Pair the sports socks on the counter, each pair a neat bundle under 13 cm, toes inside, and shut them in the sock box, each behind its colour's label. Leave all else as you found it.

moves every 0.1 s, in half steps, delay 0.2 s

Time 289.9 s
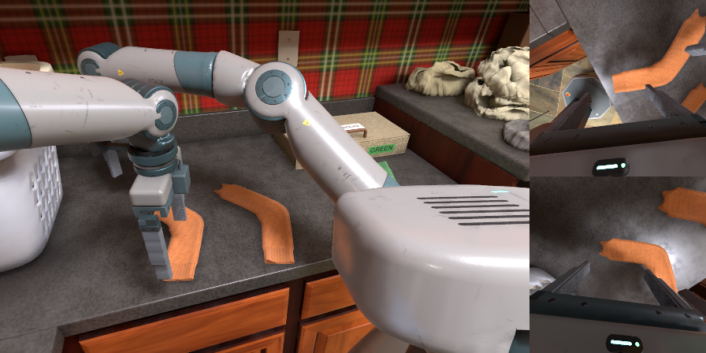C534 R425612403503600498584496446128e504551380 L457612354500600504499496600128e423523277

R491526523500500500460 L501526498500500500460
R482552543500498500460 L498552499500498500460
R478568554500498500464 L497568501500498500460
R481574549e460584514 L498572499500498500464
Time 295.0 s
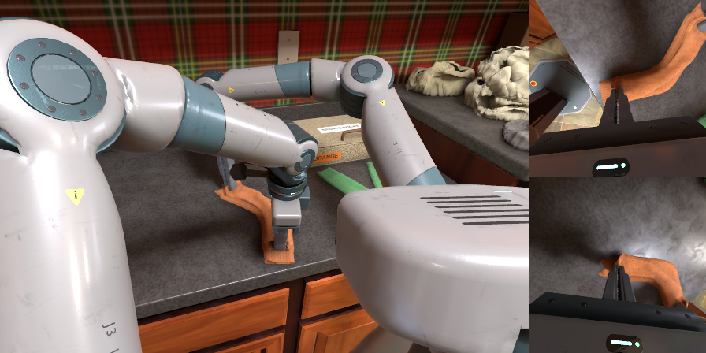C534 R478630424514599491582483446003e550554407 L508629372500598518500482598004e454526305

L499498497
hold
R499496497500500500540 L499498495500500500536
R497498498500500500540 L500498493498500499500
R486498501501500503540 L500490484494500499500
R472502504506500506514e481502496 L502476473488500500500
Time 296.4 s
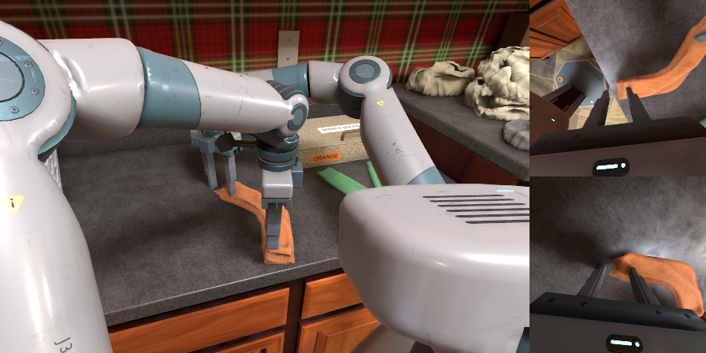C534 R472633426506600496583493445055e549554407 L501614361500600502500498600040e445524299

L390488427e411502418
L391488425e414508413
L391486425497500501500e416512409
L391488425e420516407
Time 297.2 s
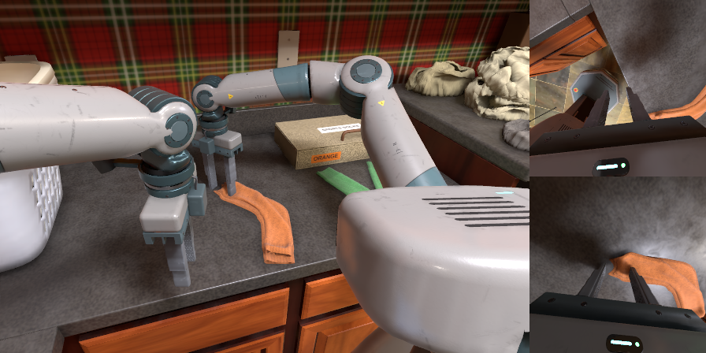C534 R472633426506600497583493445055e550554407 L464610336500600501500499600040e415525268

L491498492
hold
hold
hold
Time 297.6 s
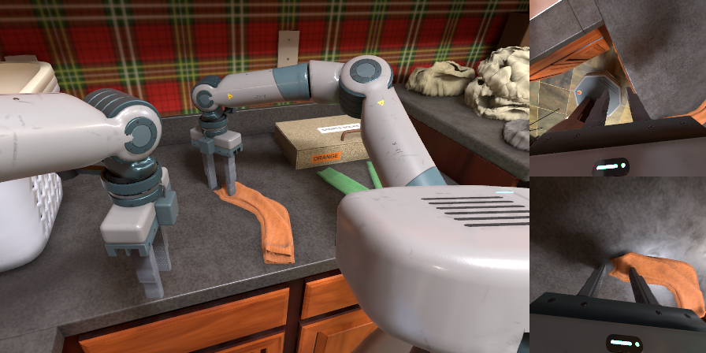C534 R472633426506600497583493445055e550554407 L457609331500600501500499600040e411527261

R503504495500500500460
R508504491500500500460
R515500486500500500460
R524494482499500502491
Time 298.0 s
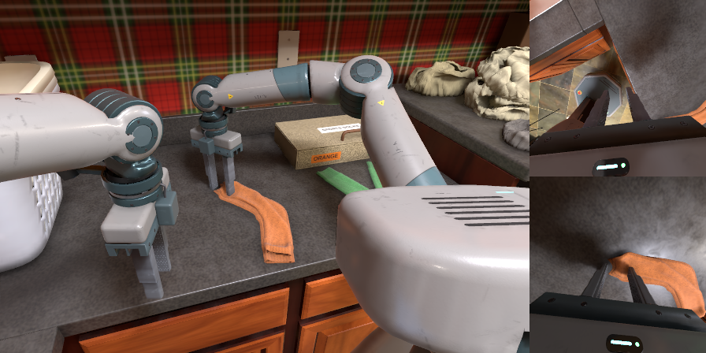C534 R472633425506600497583493445017e550554407 L457609331500600500500500600040e411527261

R535472476501500503495
R545446471503500506500
R552422466507506508500
R557416462507514508500e578454478 L502498497500500500500
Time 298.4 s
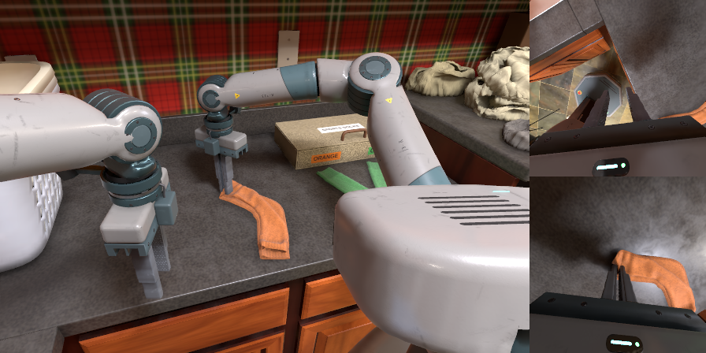C534 R477630422504600497583495445005e557551407 L457609332500600500500500600040e411527261

R563426463504534505500e577466483
R571440462501556503500e577480487
R574458460499576502500e577486487
R574470453502586501500e575494490
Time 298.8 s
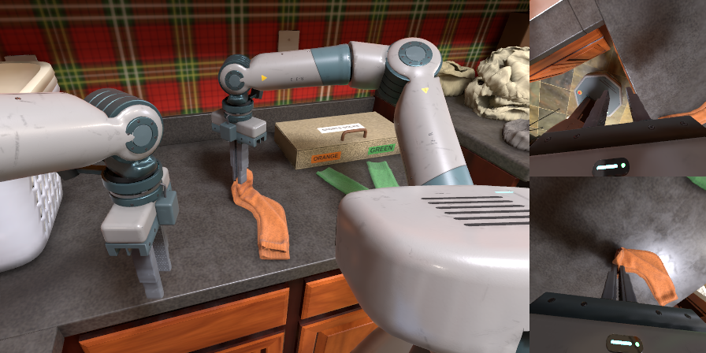C534 R487617416500600501573501431005e572544404 L457609331500600500500500600040e411527262

R566492434508586502500e566488485
R554512416514584504500e552490486
R541532410516572505500e532492489
R530544416516558505500
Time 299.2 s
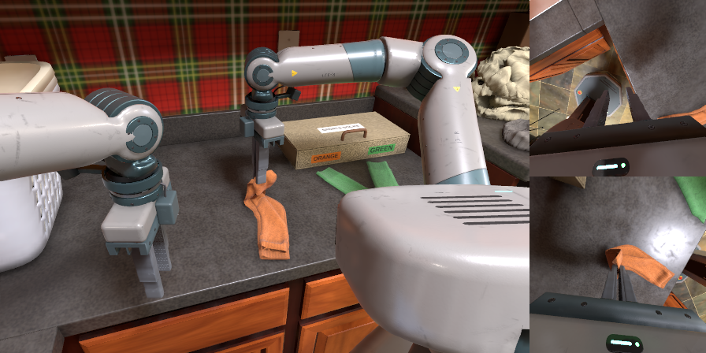C534 R499615406499600505530505405005e585542401 L457609332500600500500500600040e411527262

R519554435512538503500
R510560450511522502500
R505554464509512501500
R503544474506508501500
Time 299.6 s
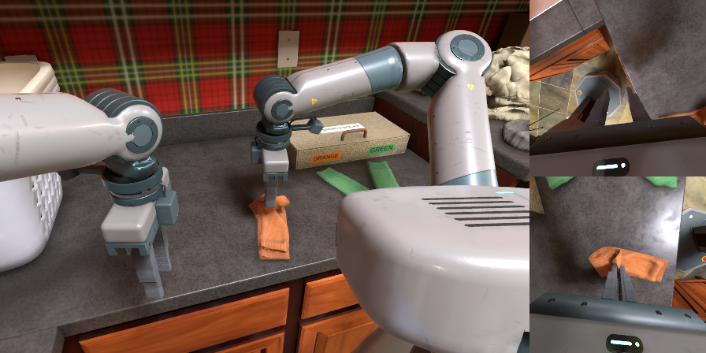C534 R503623394500599514504514401005e585540400 L457609331500600500500500600040e411527262

R503524483
R502510492502502501500
hold
hold
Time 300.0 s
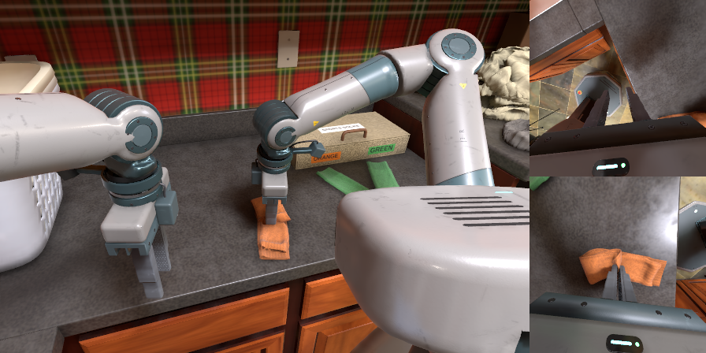C534 R504629391500599517500517401005e583540400 L457609332500600500500500600040e411527262

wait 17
R501498498500500500540
R501498498500500500540
R501498498500500500540
R499498497500500500517
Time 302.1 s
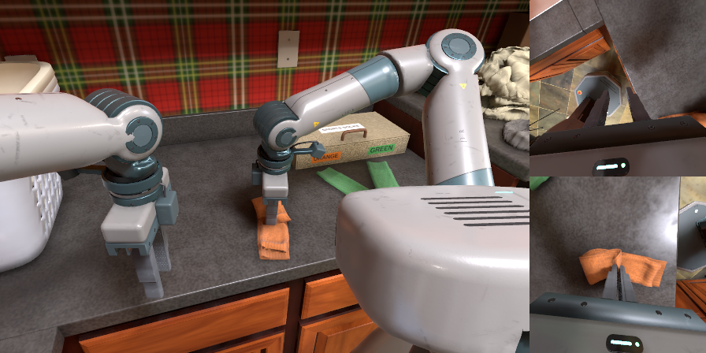C534 R504629391500598517501517402034e583540400 L457609332500600500500500600040e411527262

hold
hold
R502496497
R502488492
R504478481
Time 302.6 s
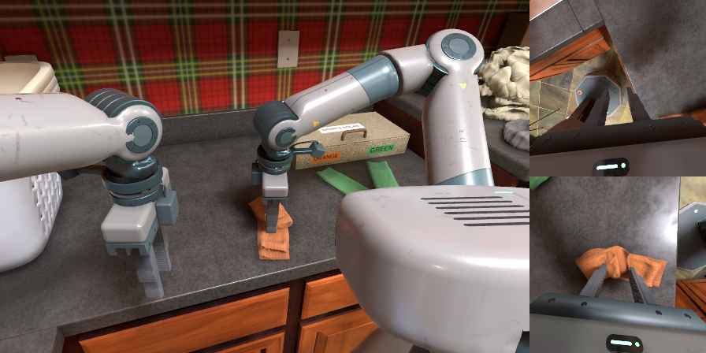C534 R504629391500599517501517401051e583540400 L457609332500600500500500600040e411527262

R505468464497502501500e501478482
R505468440493502500500
R505476412488500500500
R503494400487500499500
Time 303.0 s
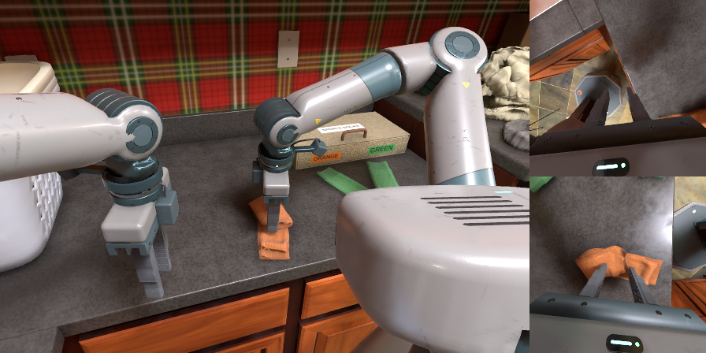C534 R504626387500599517500517401051e584537397 L457609332500600500500500600040e411527262

R501512408487500499500
R499528430488500500500e470496499
R500542456e474504505
R501546478
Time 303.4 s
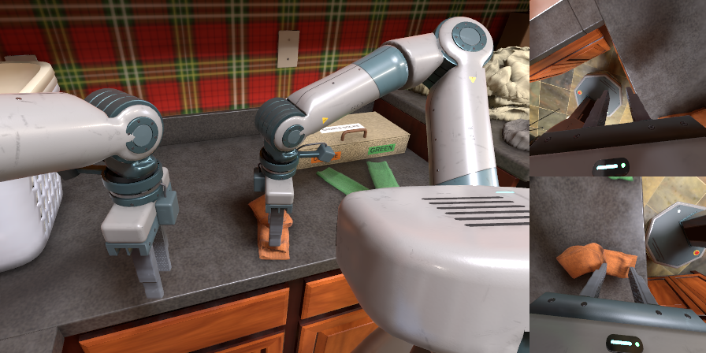C534 R505625372500600510500510400051e580534396 L457609331500600500500500600040e411527262

R502542489
R501530494
hold
hold
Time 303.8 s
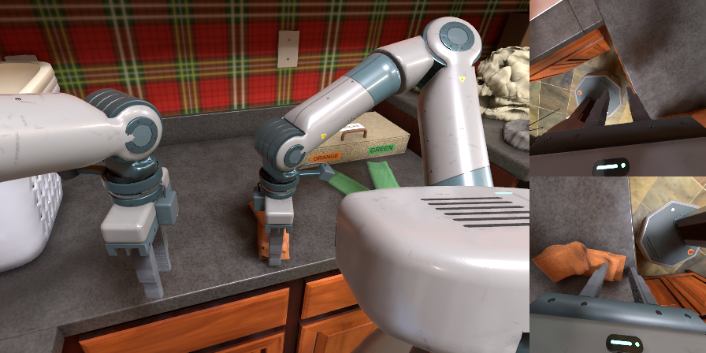C534 R505633368500600507500507400051e577536397 L457609332500600500500500600040e411527262

hold
R502506501500500500460
R501506505500500500460
R501502514500500500469
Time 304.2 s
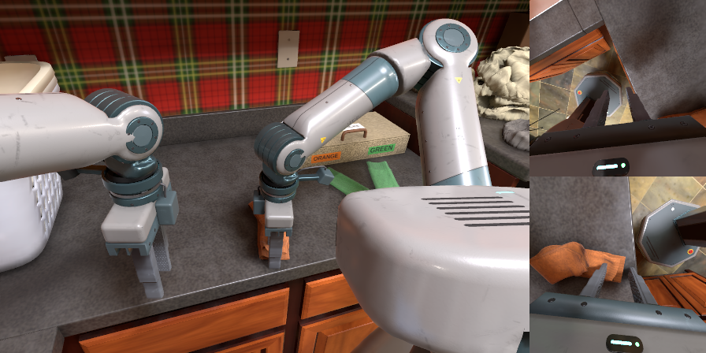C534 R505633368500600507500507400031e577536397 L457609331500600500500500600040e411527262

R501498522
R502478529496500500500
R501452533494500499500
R501426538491500499500e544506500
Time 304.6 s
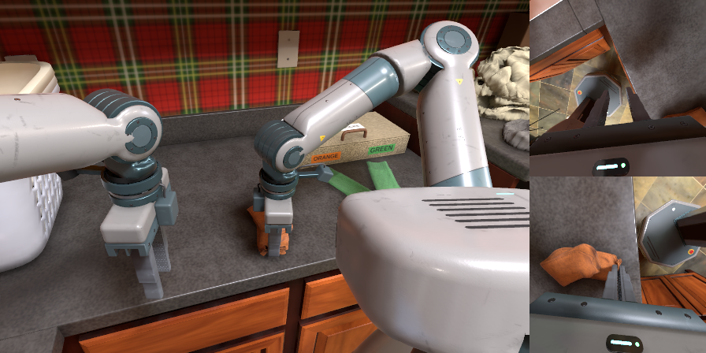C534 R505632371500600506500506400004e579538398 L457609331500600500500500600040e411527262

R502412545488500500500e544506500
R501414561484498500500e538516506
R499426581482496499500
R497450596478492499500
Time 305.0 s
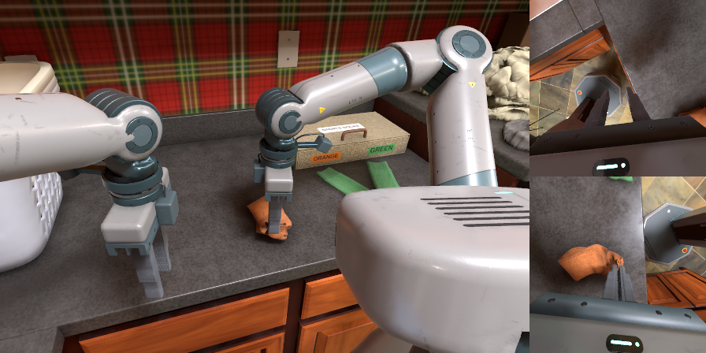C534 R505619379499600499500499400004e587539399 L457609331500600500500500600040e411527262

R494472601476490498500
R494502598473488498500
R493526588471486497500
R493546568473486498500e468556539
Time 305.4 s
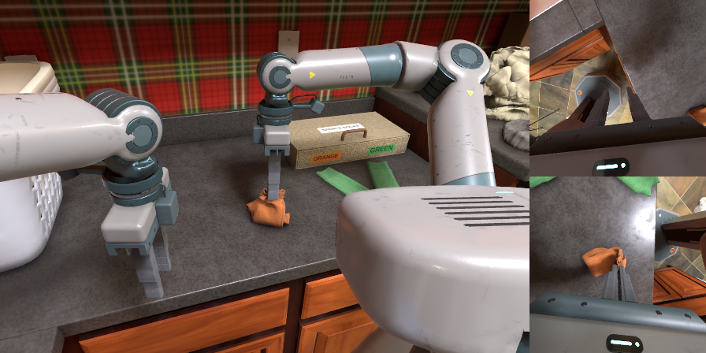C534 R504613396501599484505484401004e588547404 L457609332500600500500500600040e411527262

R493556547476488498500e467548532
R496550527482492499500
R497540517488496497500
R498522508494498499500
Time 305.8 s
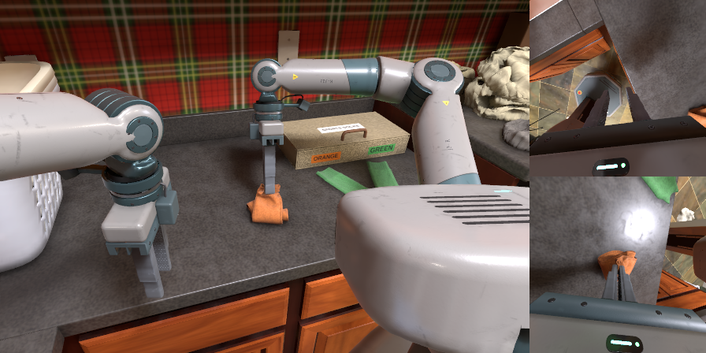C534 R503621406504595469512469406004e584556410 L457609332500600500500500600040e411527262

R499510502
hold
hold
hold
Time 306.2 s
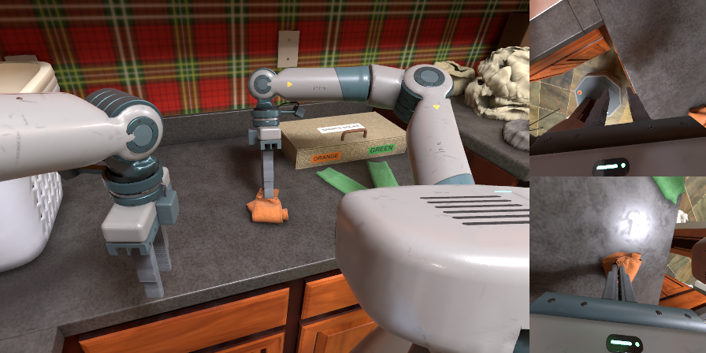C534 R502624408505594466513466407004e582558411 L457609332500600500500500600040e411527262

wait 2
R501498498500500500530 L493500519500496500500
L488500544500490500500
R499496506500496500500 L480502581498482499500
R496490514500494500500 L476502609498476499500e527512585
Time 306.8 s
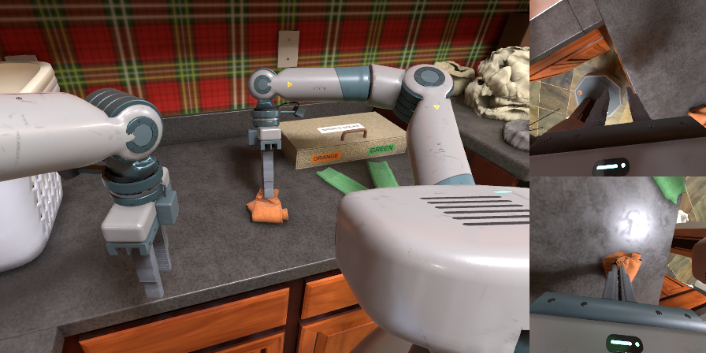C534 R502624408504594466513466407024e582558411 L456609333500600500499500600040e411527264

R495468520504492500500 L470504626498472499500e533516598
R495446520511496502500 L470504631500470500500
R495430504515508502500 L468504630499470502500
R493430484517526498500 L469502628501470503500
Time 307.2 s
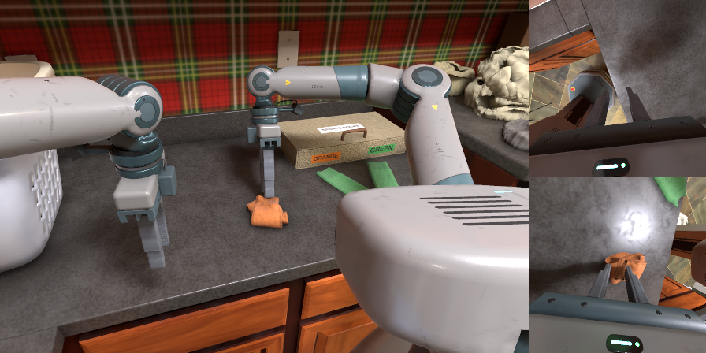C534 R502623410505594467515466407034e581558411 L453609349501600498487502599040e414529275

R491452460515548495500e513452470 L468504630502470501500
R486474441513568494500e514452469 L470504631502470501500
R484492428511582493500e517452466 L469504628500470500500
R483496423508586493500e513464473 L471504622502472501500
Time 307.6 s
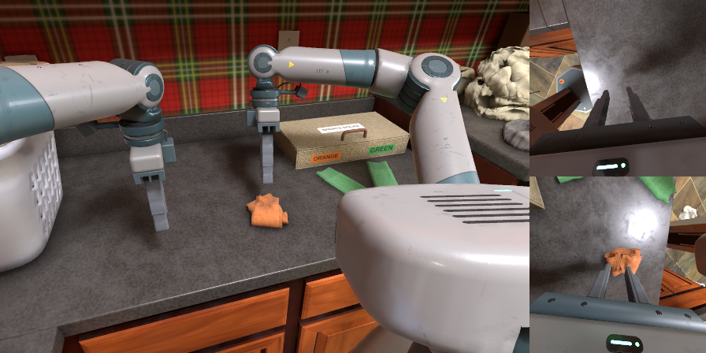C534 R501612408502597476499476403034e583549406 L447610375501600497467503594040e423537297

R484498424508588493500e509470477 L478502594502480501500
R484498424508588493500e502468476 L485500561502486501500
R484496424508588493500e494470478 L492498530
R485496422508588493500e486464476
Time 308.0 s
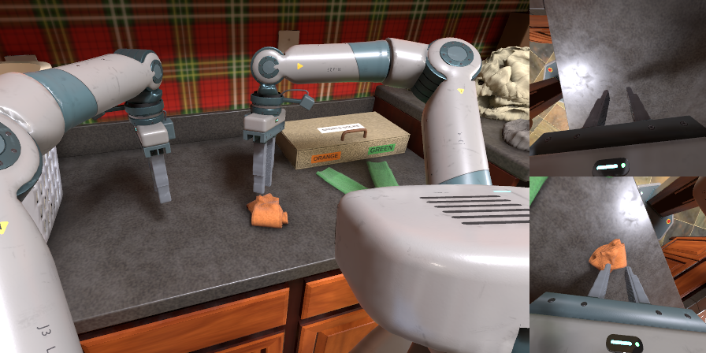C534 R498612396496598483450483415034e586542401 L442611394502600496453504588040e432546312

R484496424507588492500e480470479
R486498425507588492500e470460471
R486498425507588492500e463464472
R488498426508584493500e458454464
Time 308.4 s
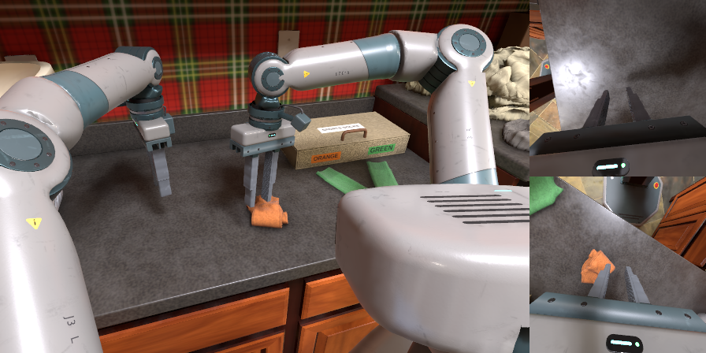C534 R495611384493599490417489446034e584537397 L442611397502600497451504587040e433547314

R491498437508572493500e459464471
R493498449506556494500e464476482
R497498470502534497500e475494495
hold
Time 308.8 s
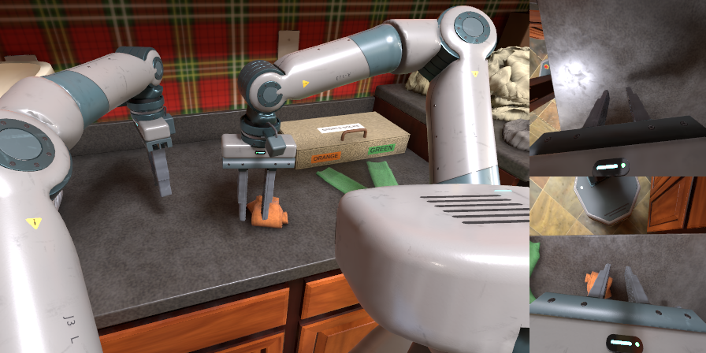C534 R493611371495600500400495496034e577528390 L442611397502600497452504587040e433547314

hold
R500498496
hold
hold
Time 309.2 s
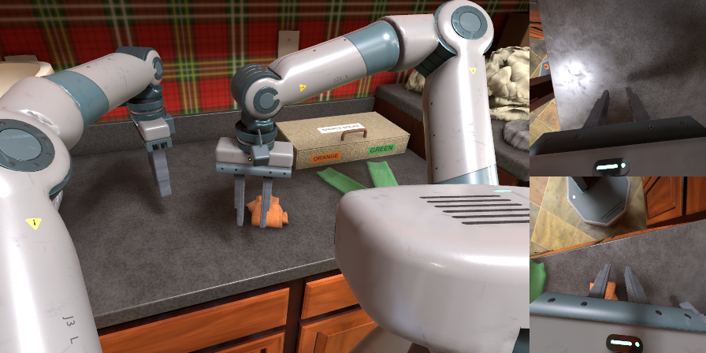C534 R493611369496600500400496507034e576528390 L442611397502600497452504587040e433547314

hold
B500497497
B498489487
B496478473
